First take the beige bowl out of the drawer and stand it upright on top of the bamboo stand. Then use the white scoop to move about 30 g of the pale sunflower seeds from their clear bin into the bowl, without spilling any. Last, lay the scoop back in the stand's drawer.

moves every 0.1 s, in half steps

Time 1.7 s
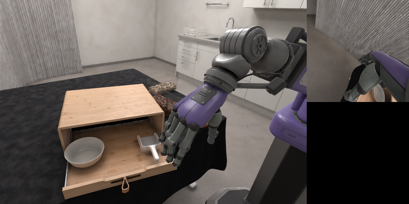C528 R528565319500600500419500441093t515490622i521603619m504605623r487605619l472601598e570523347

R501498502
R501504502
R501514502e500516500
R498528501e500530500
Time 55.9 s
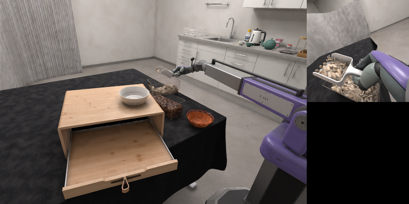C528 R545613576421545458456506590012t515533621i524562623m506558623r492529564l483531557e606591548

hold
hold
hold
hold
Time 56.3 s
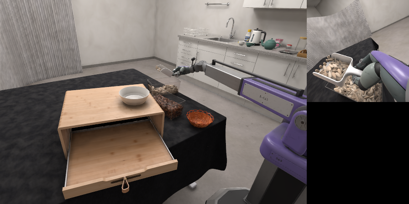C528 R545612576419541458456506590012t515533621i524562623m506558623r492529564l483531557e606591548

hold
R499496498
hold
hold
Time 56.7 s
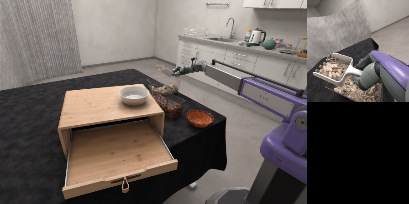C528 R545612576419541457456506590012t515533621i524562623m506558623r492529564l483531557e606591548

R495492484t505518493i498490497m500493497
R488484466502498499500
R482476448502494496500
R478472436502492493500
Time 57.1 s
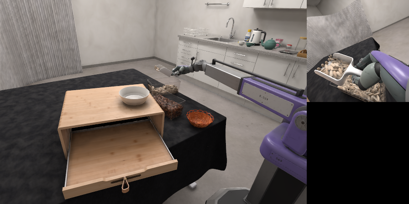C528 R543609570421543456455506589012t516533621i523563623m507557623r492529564l483531557e604588543

R470470419504490492500
R467468409504490492500
R466466405504490492500
R465468400504490492500
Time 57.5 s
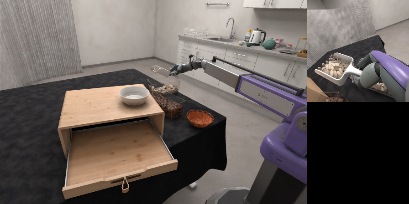C528 R537604554426548453450507586012t516533621i523563623m507557623r492529564l483531557e598580529

R464468402504488492500
R464468402504488492500t502517493m499494497
R464468402504488492500
R465468400505488493500
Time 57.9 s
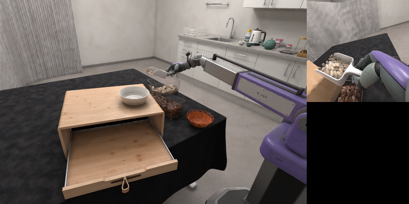C528 R529597531434555449443508582012t516533621i523563623m506557622r492529564l483531557e591572512

R465468400507488492500
R465468400507490492500
R464470399504490492500
R464472399504490492500
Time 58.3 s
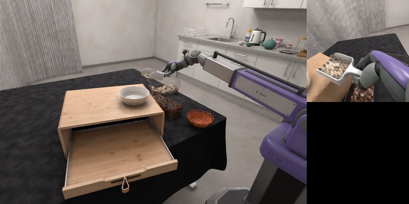C528 R522591510441561447438508578012t516533621i523563623m506557622r492529564l483531557e584565495

R464476402505488493500
R464478402505488493500
R466482407505490493500
R469486412505490493500
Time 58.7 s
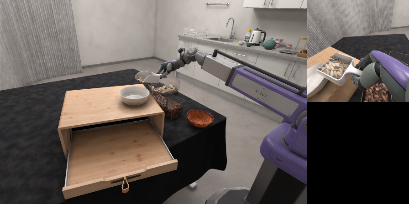C528 R514587489449566445432508573012t516533621i523563623m506557622r492529564l483531557e576559478

R476490427503492495500
R479492440502494496500
R484494457502496499500t501517493
R488494469502496499500
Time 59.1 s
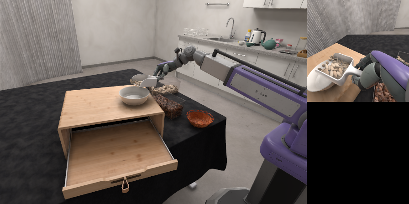C528 R510586476453569445430509570012t516533621i523563623m506557622r492529564l483531557e572557468

R495496484
hold
hold
hold
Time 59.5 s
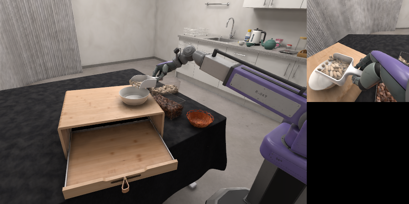C528 R509586474454569444429509570012t515533621i523562623m506557622r492529564l483531557e571556467

hold
hold
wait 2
R502494499506498495500
R499486498511498489500
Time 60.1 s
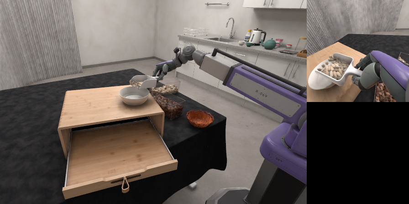C528 R509585475456572446428509569012t515533621i523562623m506557622r492529564l483531557e571556467

R496478495518496484500
R495474494523494477500
R491470492526496475500
R489470489526496475500
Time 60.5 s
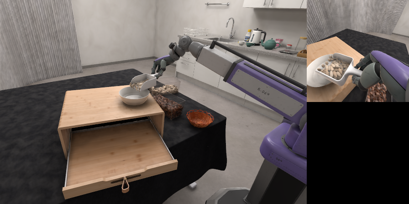C528 R508581474471586458428509569012t515533621i523562623m506557622r492529564l483531557e564546463

R486470485527496473500
R485468484527498473500
R482470481526498472500
R480472478525498473500
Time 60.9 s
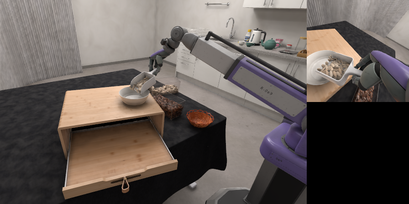C528 R505575471490596475429510569012t515532621i523562623m506557622r492529564l483531557e554535454

R477474477525500473500
R476474476526500475500
R475476474524500476500
R476478473523500477500
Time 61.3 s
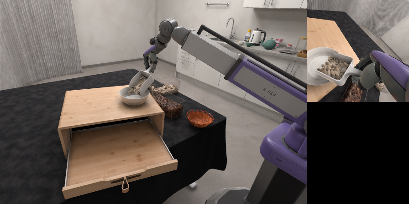C528 R501570467508599493431511571012t515533621i523562623m506557622r492529564l483531557e541528443

R476478473521500478500
R476476473520500480500
R475478474520500480500
R475480474521498478500
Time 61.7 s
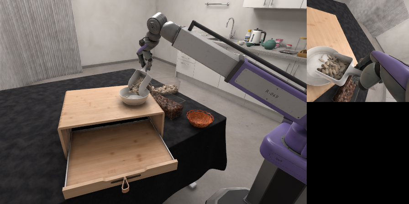C528 R496566462524597508432510573012t515533621i523562623m506557622r492529564l483531557e529524433

R473482473521498478500
R473482473520500480500
R473484473520500480500
R473486473520500480500
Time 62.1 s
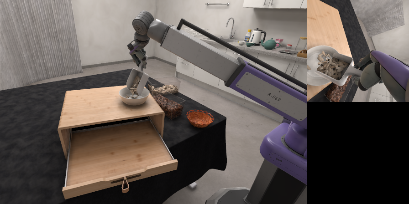C528 R491562457538590522434510574012t515533621i523562623m506557622r492529564l483531557e517522422

R474488470521500478500
R474490470521500478500
R471492469521500478500
R472492471521500478500
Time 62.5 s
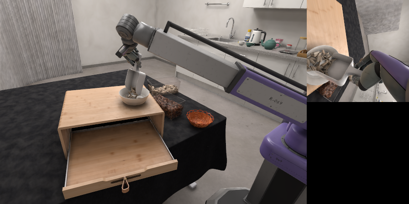C528 R485560451551578535435508576012t515533621i523562623m506557622r492529564l483531557e504524411

R476494476516500482500t501517494
R484498482513500487500
R493498491507500492500
hold
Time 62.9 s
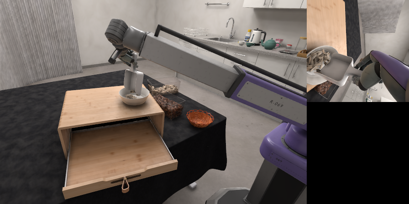C528 R482560448558570541436508576012t514532621i523562623m506557622r492529564l483531557e497527405

hold
hold
hold
hold
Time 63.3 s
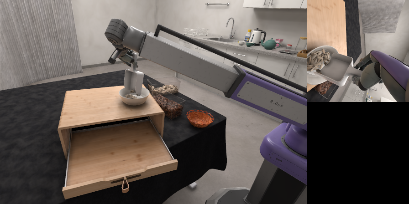C528 R482560448558570541436508576012t514532621i523562623m506557622r492529564l483531557e496527405

hold
R504498502
hold
hold
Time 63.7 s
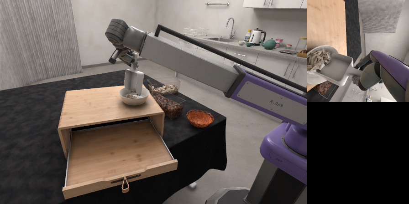C528 R482560449558570541436508576012t514532621i523562623m506557622r492529564l483531557e497527405

hold
R506496508497500505500
R514494517489502511500
R523494530484504518500
R530496538479504522500t503517494i499490498
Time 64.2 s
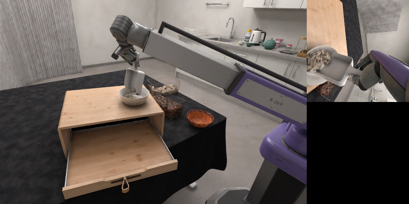C528 R484559452553577535437509577012t514532621i523562623m506557622r492529564l483531557e501524411

R535500538475504527500
R538502539477504528500
R540506538478502530500
R538508536477502528500
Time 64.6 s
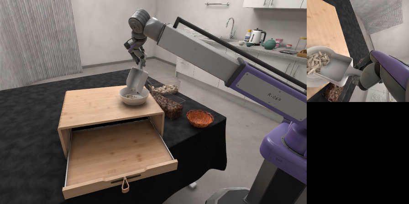C528 R491561460537591520436509577012t514532621i524561623m506557622r492529564l483531557e515521424

R540510535475502527500
R538514536475502527500
R538518536474500528500
R537520534474500528500
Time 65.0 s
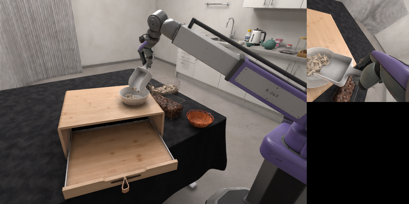C528 R498565467518598502435510575012t514532621i524561623m506557622r492529564l483531557e531522438

R537524534474500528500t504518493
R536526533475500527500
R537530532474500525500
R536532530474502525500
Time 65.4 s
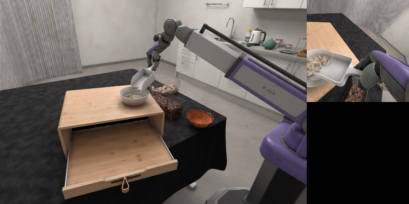C528 R505571473498598483433512573012t514532621i524561623m506557622r492529564l483531557e547528451

R535534531475502527500
R535538531475500527500
R532536528476500524500
R530534525479500522500
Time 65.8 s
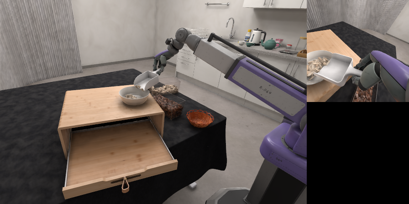C528 R511578479480591465431512571012t514532621i524561623m506557622r492529564l483531557e561539463

R523526520485500517500
R515518513489500511500
R508508507
hold
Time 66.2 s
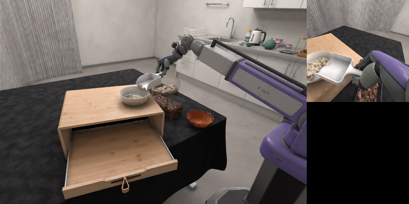C528 R515583482472586457430512570012t514532621i524561623m506557622r492529564l483531557e568545469

hold
hold
hold
R500498497
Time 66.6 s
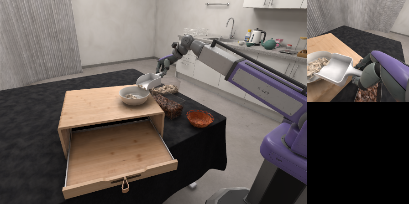C528 R515583482472586457430512570012t514532621i524561623m506557622r492529564l483531557e567545469

R498500494
hold
hold
hold
R503500500t505518493
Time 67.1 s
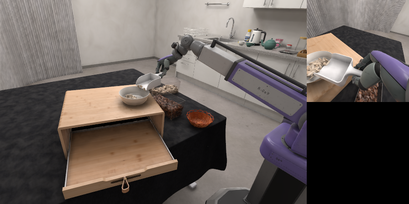C528 R514583482472586457430512570012t514532621i524561623m506557622r492529564l483531557e567545469

R505504503
R508504507
R512502509
R512500509
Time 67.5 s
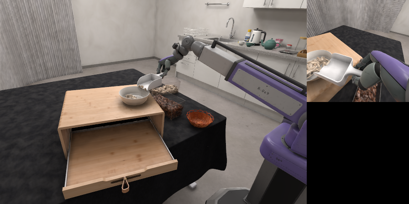C528 R516584484472586457430512570012t515532621i524561623m506557622r492529564l483531557e568546470

R512500509
R510498510
R509498508
R505498503
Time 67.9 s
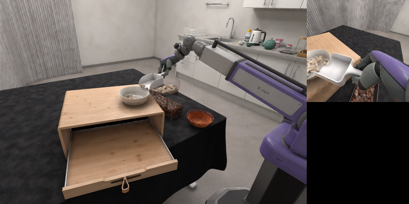C528 R518584486472586457430512570012t515532621i524561623m506557622r492529564l483531557e570546472

hold
R502498499
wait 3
R502500499
R502502499
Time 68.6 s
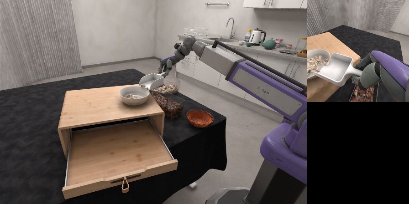C528 R518584486472586457430512570012t515532621i524561623m506557622r492529564l483531557e571546472

R503502500
R504500502
R504498502
hold
